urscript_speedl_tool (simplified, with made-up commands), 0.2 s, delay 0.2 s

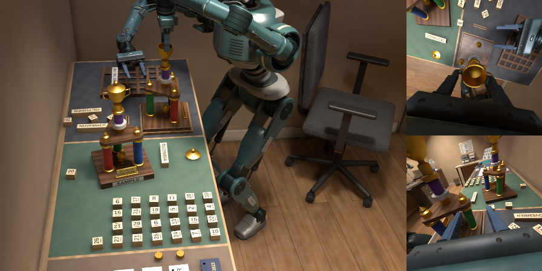R -227 1029 1745, 34 27 -90, -93 1 -36, 54. L -107 854 1693, 0 100 0, -18 0 98, 67. Base. Camera 1202, 2 60 80, 100 -4 0

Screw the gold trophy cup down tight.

right: speedl(in_tool([0.000, 0.000, 0.000, 0.00, 0.00, 0.00]), a=5)
right: rq_move(129)
left: speedl(in_tool([0.001, 0.002, 0.001, 0.00, 0.01, -2.07]), a=5)
left: rq_move(101)
set_base([0.000, 0.000, 0.00])
